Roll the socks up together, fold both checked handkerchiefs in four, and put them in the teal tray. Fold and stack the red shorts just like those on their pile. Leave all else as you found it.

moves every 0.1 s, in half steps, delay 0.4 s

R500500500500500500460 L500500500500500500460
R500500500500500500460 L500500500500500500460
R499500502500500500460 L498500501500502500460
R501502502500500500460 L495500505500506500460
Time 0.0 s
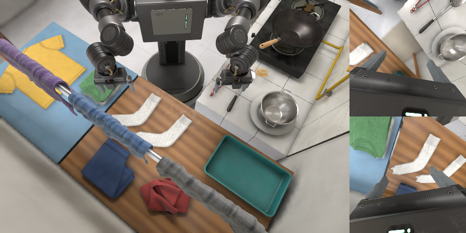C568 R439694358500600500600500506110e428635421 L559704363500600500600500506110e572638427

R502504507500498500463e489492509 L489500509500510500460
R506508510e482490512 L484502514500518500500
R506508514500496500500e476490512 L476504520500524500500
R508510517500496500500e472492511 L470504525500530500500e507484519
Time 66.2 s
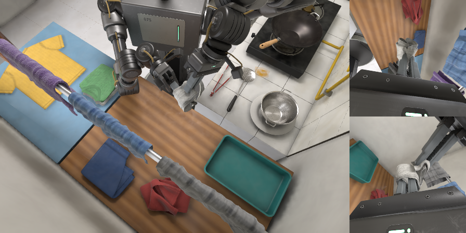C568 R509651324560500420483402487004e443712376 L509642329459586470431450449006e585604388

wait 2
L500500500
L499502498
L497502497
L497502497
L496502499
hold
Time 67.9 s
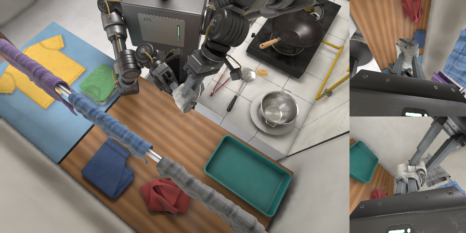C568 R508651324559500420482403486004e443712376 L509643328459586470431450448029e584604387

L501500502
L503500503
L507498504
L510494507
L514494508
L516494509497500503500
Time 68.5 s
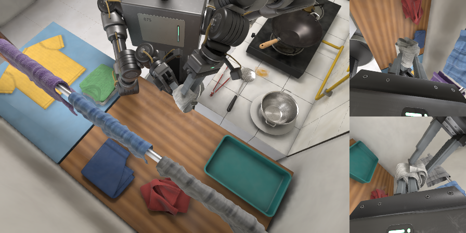C568 R508651324560500420482403486004e443712376 L509643329459586471431450448029e585604387

L516498502493500509500
L518500495490500514500
L518504487487500517500
L518506482486500519500
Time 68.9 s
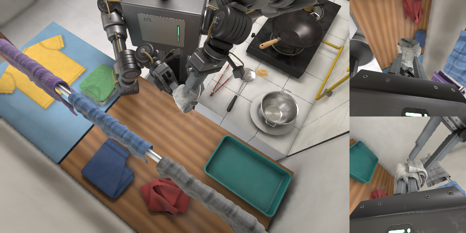C568 R508651324560500420482403486004e443712376 L511642330459586470431449448029e587605389

L515506483487500517500
L513504485487500515500e545534504
L509502490490500512500
L505500495493500509500
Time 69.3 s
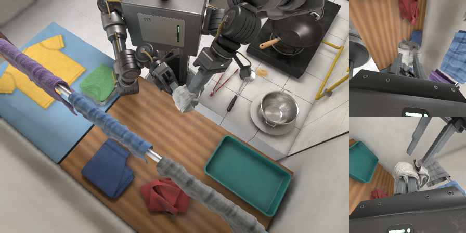C568 R508651324560500420482403486004e443712376 L514642329453581465435441452029e595609389

hold
L499500498
hold
hold
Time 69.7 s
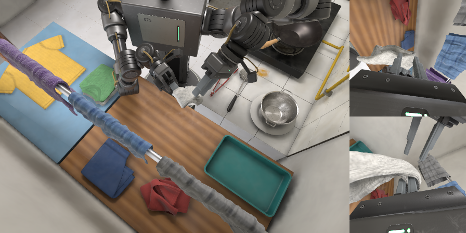C568 R509651324560500420482403486004e443712376 L517643326444572459442431457029e604616389

hold
hold
hold
hold
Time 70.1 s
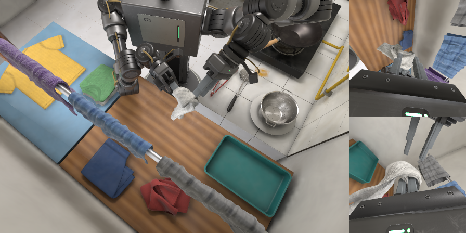C568 R508651324560500420482403486004e443712376 L517643325443571458443429458029e605617389

hold
hold
hold
hold
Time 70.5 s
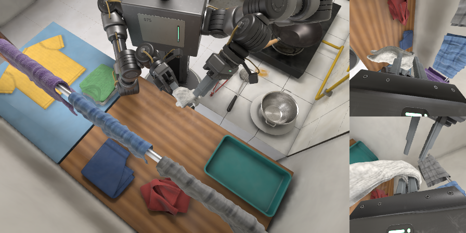C568 R509651324560500420482403486004e443712376 L517643325443571458443429458029e605617389

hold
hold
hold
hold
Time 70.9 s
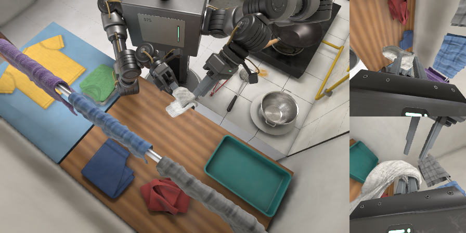C568 R508651324560500420482403486004e443712376 L517643325443571458443429458029e605617389

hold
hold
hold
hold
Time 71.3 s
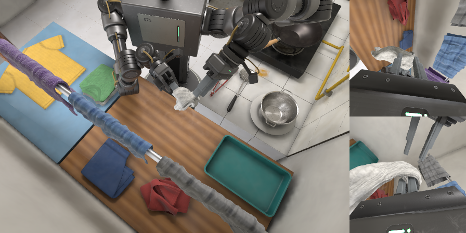C568 R508651324560500420482403486004e443712376 L517643325443571458443429458029e605617389

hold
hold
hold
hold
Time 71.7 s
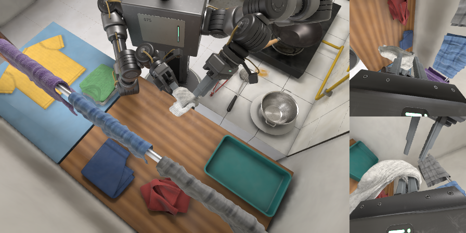C568 R508651324560500420482403486004e443712376 L517643325443571458443429458029e605617389

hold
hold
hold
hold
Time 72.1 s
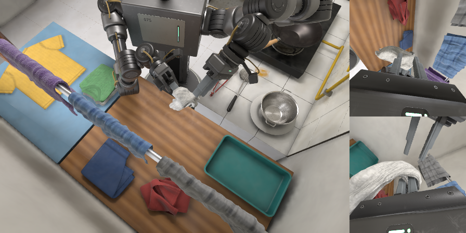C568 R508651324560500420482403486004e443712376 L517643325443571458443429458029e605617389

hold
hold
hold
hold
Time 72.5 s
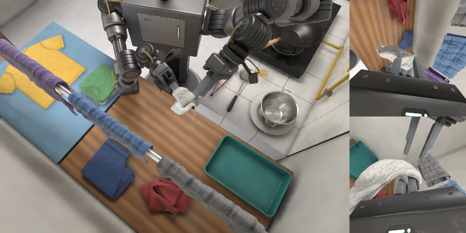C568 R508651324560500420482403486004e443712376 L517643325443571458443429458029e605617389

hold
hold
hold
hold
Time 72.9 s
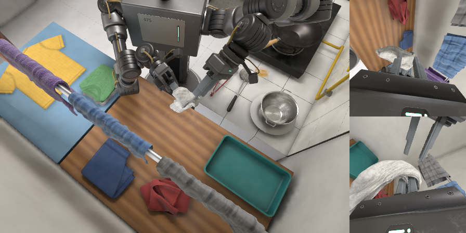C568 R508651324560500420482403486004e443712376 L517643325443571458443429458029e605617389

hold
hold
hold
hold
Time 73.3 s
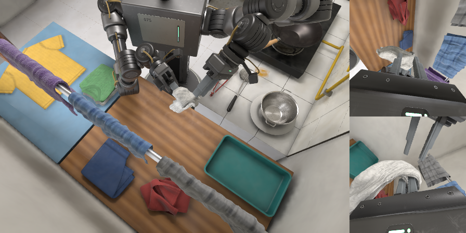C568 R508651324560500420482403486004e443712376 L517643325443571458443429458029e605617389

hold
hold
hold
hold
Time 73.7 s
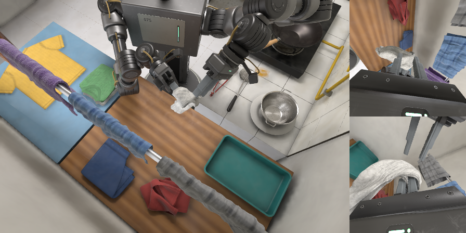C568 R508651324560500420482403486004e443712376 L517643325443571458443429458029e605617389

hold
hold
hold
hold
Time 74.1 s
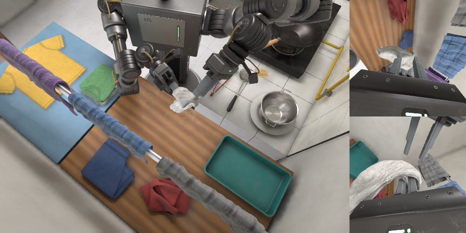C568 R508651324560500420482403486004e443712376 L517643325443571458443429458029e605617389

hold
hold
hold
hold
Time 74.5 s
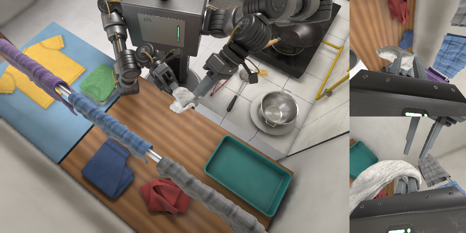C568 R508651324560500420482403486004e443712376 L517643325443571458443429458029e605617389

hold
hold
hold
L499500502500500500540
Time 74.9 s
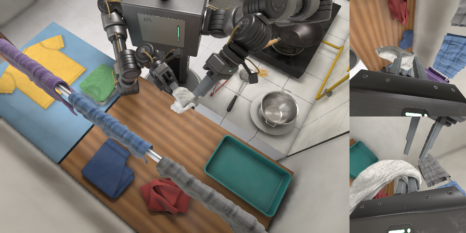C568 R508651324560500420482403486004e443712376 L517643325443571458443429458029e605617389

L499500502500500500540
R499498502 L500500500502498501540
R497498503498500501500 L502502501507496504540
R497498503497500503500 L501504502510494507536
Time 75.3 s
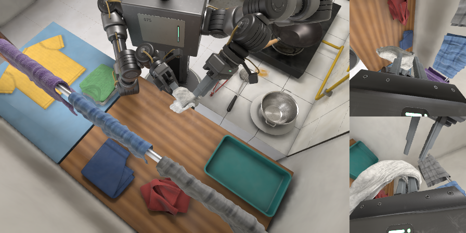C568 R508651324560500420482403486004e443712376 L517643325443571458443429458029e605617389

R496498505494498507500 L503508503518492511500
R496494507494498507500 L503510505523490515500
R494494507493498509500 L505512505526488518500
R494494507493498510500e503492497 L505512505528486518500
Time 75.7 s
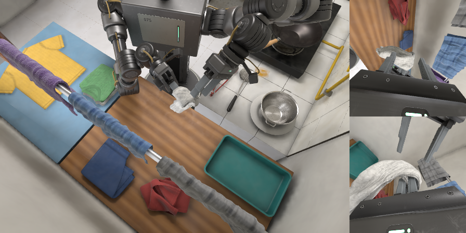C568 R508650324559500420483402487004e443712376 L517643326443571459445430455075e606618388

R493494509491498510500e504494499 L505512505530486519500
R493494509491496510500e502494499 L505510505530486519500
R493494509491496510500e501492498 L505512505530488519500
R493494509493498510500e501488496 L505512505529486521500
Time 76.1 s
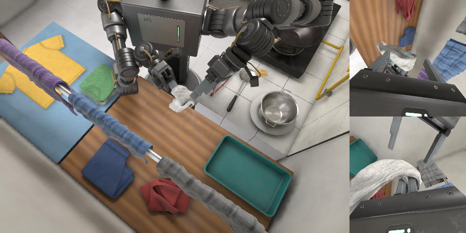C568 R507650325561500420488401491004e442710376 L518645326438571466456433441089e608622386

R495494509493498510500e502492494 L505512505529486521500
R496494507491498508500e499492498 L505510505530486519500
R493494509491498510500e497492495 L505510504530488519500
R491494508491498510500e497486497 L503510503530488519500
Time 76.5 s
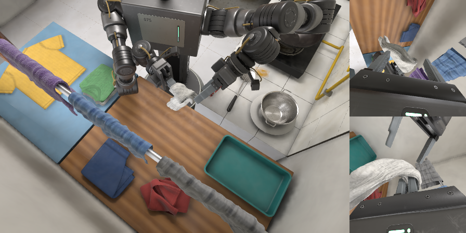C568 R506649327562499422495400497004e443709375 L519647327432569474470442424089e612627384

R493494509493498510500e497486495 L505510504530486519500
R495494509493498510500e495486495 L505510505530486519500
R493494509491496510500e493490496 L505510505529486521500
R492494506491496510500e489490495 L503510503529486521500
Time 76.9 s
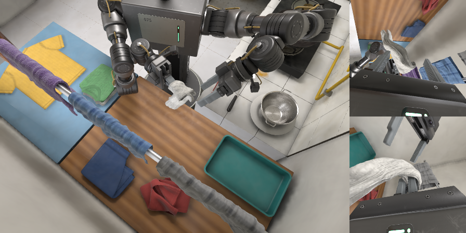C568 R505648328563499422500400502004e443708375 L520649328426565480483454413089e614632383

R494494507491498510500e481486493 L506510502530486519500
R494494507491498510500e476486491 L505508504530488519500
R493494509491498510500e474488490 L505508505530488519500
R493494509491496510500e471486492 L505508504530486519500
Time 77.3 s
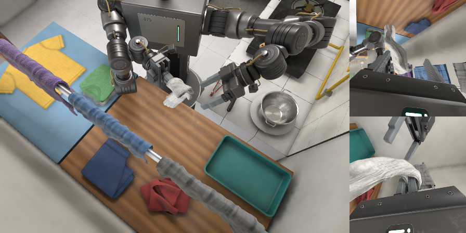C568 R504647330565499424507401508004e442705374 L521651329420558485497471404089e618639382

R493494509491496510500e471486492 L504508501530486519500
R493496509491496510500e471486494 L506510502529486521500
R493494509491498510500e473480494 L506510502529486521500
R493494509493498510500e471480492 L506508502529486521500
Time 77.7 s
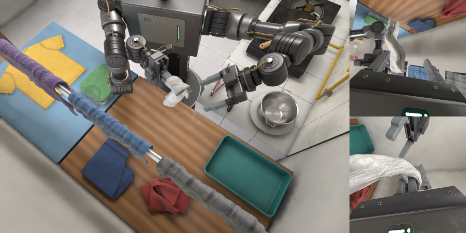C568 R503646331566499425513402514004e438703372 L522653329414550489508492401089e622646382

R495494509493498510500e471480492 L505508504530486519500
R493494509491498510500e473484494 L505508504530486519500
R493494510491498510500e474482495 L506508502528486518500
R493494510491496510500e474482497 L506510502528488520500
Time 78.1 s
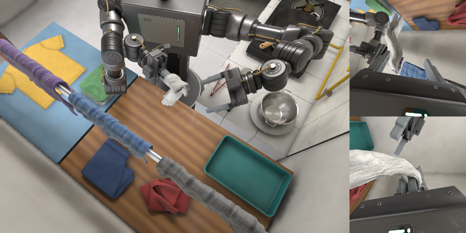C568 R502644333568499426520404520004e431699371 L523655330409539489518517403089e627655384

R493494510491496510500e471478498 L503512505526490520500
R493494510491496510500e470480498 L498516508521492521500
R492492514488496511500e467474499 L487520515510498522500
R491490518486496513500e463476498 L481526522500504523500
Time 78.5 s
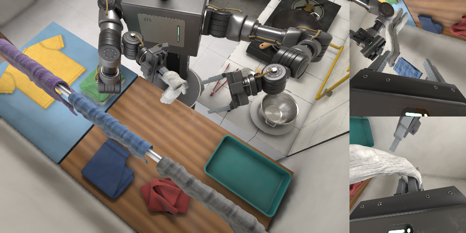C568 R500644335569499427526407526004e426695370 L524657330405530487524538411089e631661387

R490488520484494514500e458472501 L475532530491510524500
R492490523484494514500e448472500 L469538537483512524500
R492488523484492514500e443468503 L463540542478514525500
R491488524483492516500e445464503 L461542543476516524500
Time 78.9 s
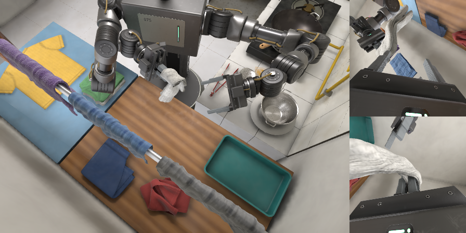C568 R499642337571499429532411533004e419691369 L523660332402518487521551417089e633668390

R489488524483492516500e446464506 L462542545476516526500
R491488524483492516500e446460508 L463544543476516526500
R491488524483492516500e452462509 L463542543476516526500
R490488526481492515500e458468509 L462544545476516524500
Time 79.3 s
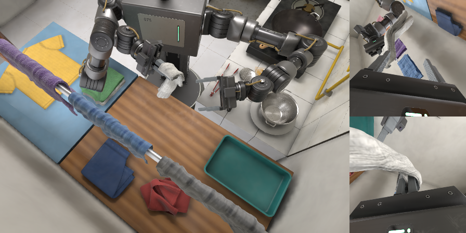C568 R497640341574499432539419544004e409685370 L517668339400500494506544410089e633673389

R491488524482492513500e462472510 L464544546476516524500
R491488524482494513500e459466513 L465542544476516524500
R491488524484494514500 L467542543478516525500
R492490523485494515500 L470538539479516523500
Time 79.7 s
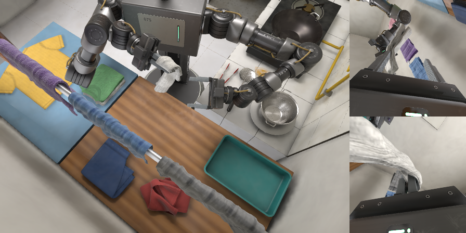C568 R496638346577499436545429555004e400678371 L510676348402483506489528405089e629680382

R493492517488494511500 L474532532482512518500
R496494513490496507500 L481524524486508513500
R498496508493498504500 L488514513493506509500
R498496506 L493508509496504505500
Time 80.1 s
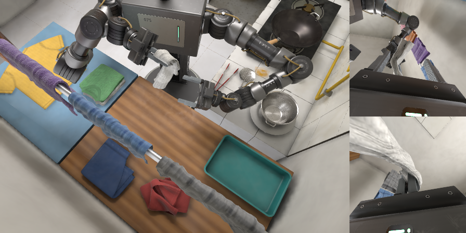C568 R494636350579499439548439563004e394673373 L504683355406470518477513403089e624686375

hold
hold
hold
hold
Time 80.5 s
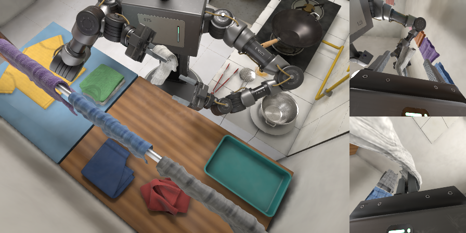C568 R493635353581500441550447569004e392671374 L500689360411463528470500405089e618692369

hold
hold
R500500500
hold
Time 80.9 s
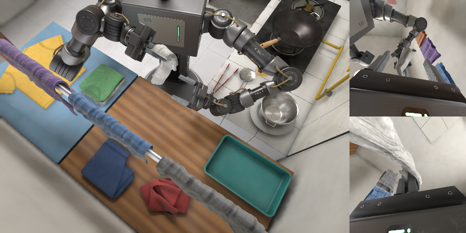C568 R493634353581500441550447569004e392671374 L500689361412462528470500405089e618692369

hold
hold
hold
hold
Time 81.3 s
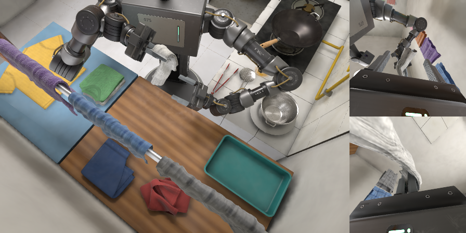C568 R493634353581500441550447569004e392671374 L500689361412462528470500405089e618692369

hold
hold
hold
hold
hold
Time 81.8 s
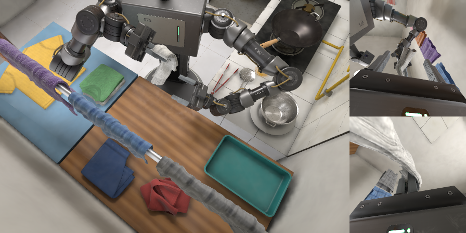C568 R493634353581500441550447569004e392671374 L500689361412463528470500405089e618692369

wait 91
L499498502500498500500
L497496503500492500500
L495492505500486500500
L490488507499480502500e509494507
L487484509501476504500
L483482510500470506500
L482482512501466504500
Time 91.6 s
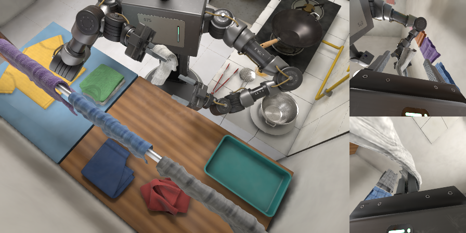C568 R493634353581500441550447569004e392671374 L499688361411462525473500404089e619692370

L482480513501464504500
L484480512501468504500
L485482508499476504500e488534497
L491490504499486502500e493532502
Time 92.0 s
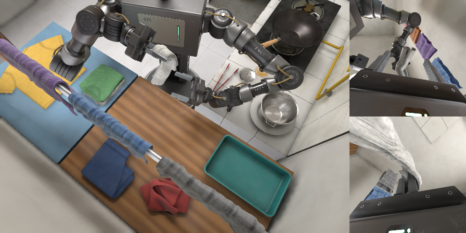C568 R493634353581500441550447569004e392671374 L497685363409460509490500401089e619693371

L496496501
hold
hold
hold
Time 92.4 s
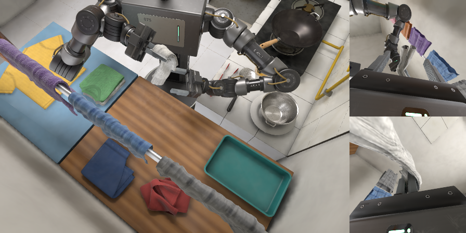C568 R493634353581500441550447569004e392671374 L494682364410458493508500400089e618697370

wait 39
L496498499e501510502
L490496499e496530507
L484492499500498500500e492556512
L477488500e484582518
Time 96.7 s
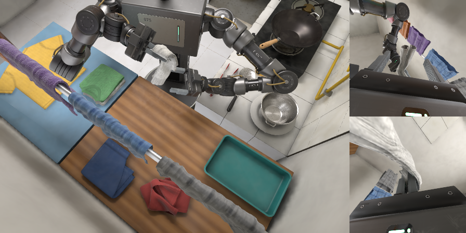C568 R493634353581500441550447569004e392671374 L493682364410457491510500401089e617699371

L471484498500496500500e469606522
L468482495499494502500e450616521
L465480492499492502500e437604509
L465478492e437572495
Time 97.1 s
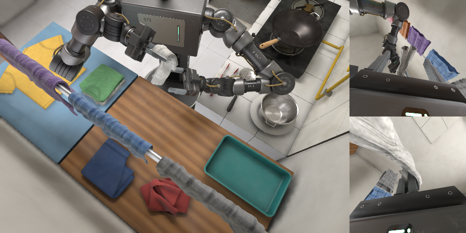C568 R493635353581500441550447569004e392671374 L490680364410457490511500401089e616709373

L466478495500494500500e445538480
L472482496e456516479
L477486500499496502500e468508481
L485490500e480504488
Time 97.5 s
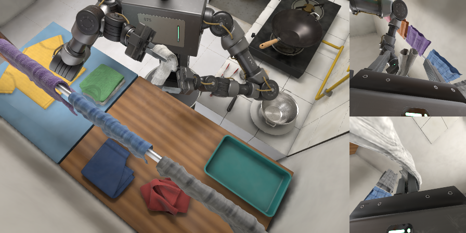C568 R493634353581500441550447569004e392671374 L483677363411457487515500401089e605728374

L494496500500498500500
L498498499
hold
hold
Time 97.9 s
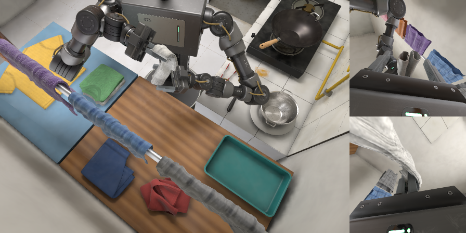C568 R493634353581500441550447569004e392671374 L479674363411456485517500402089e599731372

hold
L500500500500500500460
L500500500500500500460
L500500500500500500460
hold
L500500500500500500460
L500500500500500500460
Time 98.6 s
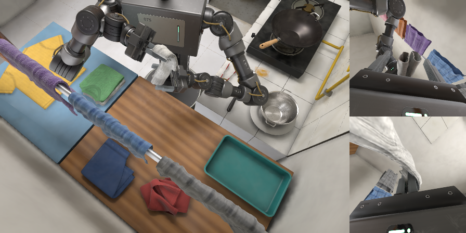C568 R493634353581500441550447569004e392671374 L478674363411456484518500402089e597731371

L500500500500500500460
L500500500500500500469
hold
hold
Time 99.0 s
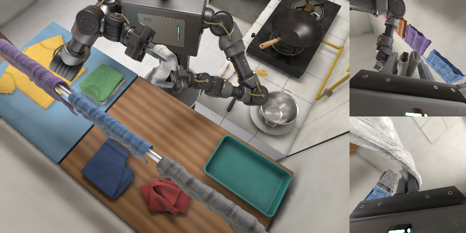C568 R493634353581500441550447569004e392671374 L478674363411456484518500402038e598731371

hold
hold
hold
hold
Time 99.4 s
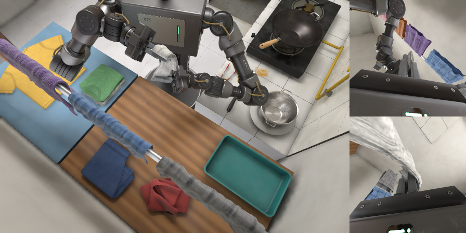C568 R493634353581500441550447569004e392671374 L479674363411456484518500402004e598731371

R500500500499498502500 L499498498498500499500
L496494493494500498500
R500500500498500501500 L488488478485500494500
R500500500495500503500 L481482465476502489500
R499500502495500505500 L476478454469502485500
R498500499495500505500 L475476449465502484500
R499500502495500505500 L475474449465502486500
R500500500495500503500 L474472451462502487500
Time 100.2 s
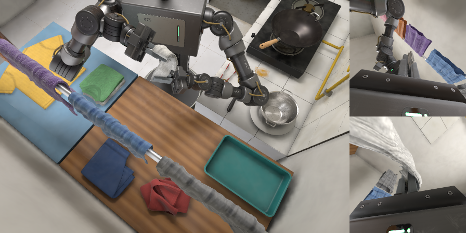C568 R493634353581500442550448569004e392671374 L477672360410458487518493402004e597726367

R500498500495500503500 L476472454462504487500
R500498500495500503500 L478470454462504487500
R499500502495500505500 L480468459463504490500
R499500502495500505500 L482464462463506492500
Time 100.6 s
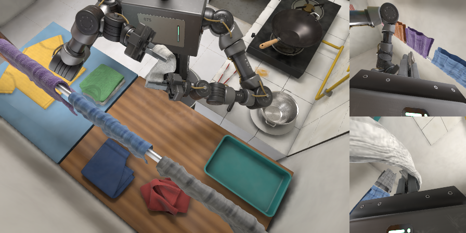C568 R493635353581501442551452571004e392671374 L472668350407465497514469406004e594716359

R500500500495500505500 L485462465461506491500
R500500500495500503500 L486458467460506493500
R500500500495498503500 L491456473462508495500
R499498502495498503500 L493454475462508495500
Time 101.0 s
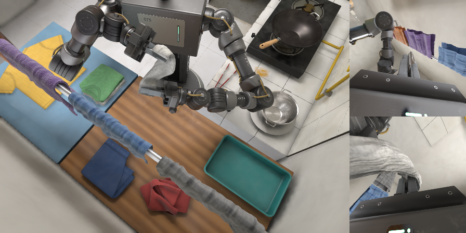C568 R493635353581501442552455573004e392671374 L468662342404472508509445417004e590705353

R500498500495500503500 L495454480461508497500
R499500502495500505500 L497452482461508497500
R499500502495500505500 L500452485461510497500
R500500500495500505500 L503450488461510499500
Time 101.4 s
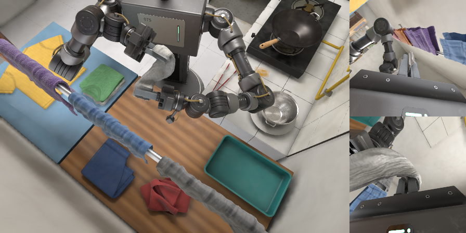C568 R493635353582500442553459574004e392671374 L465653335404480520502425434004e585693348

R500500500495500503500 L506454493462512502500
R500500500495500503500 L507452496462512502500
R500500500495500503500 L509452498462512504500
R499500502495500503500 L510450501463510506500
